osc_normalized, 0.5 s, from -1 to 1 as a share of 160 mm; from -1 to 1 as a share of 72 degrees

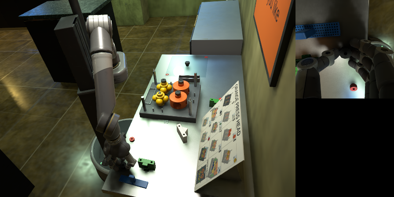R 92 -605 23, 0 0 -100, -83 55 0, 27, tips 0 -25 174, 30 20 177, 0 26 178, -30 21 177. Base. Camera 252 -1197 863, 1 78 -63, 98 -12 -14

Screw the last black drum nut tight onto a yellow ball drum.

[-0.002, 0.003, 0.142, 0.000, 0.000, 0.000, 0.84, 0.000, 0.000, 0.000, 0.000, -0.008, -0.005, 0.000, -0.023, -0.005, 0.000, -0.010, -0.005, 0.000, 0.000, 0.000]
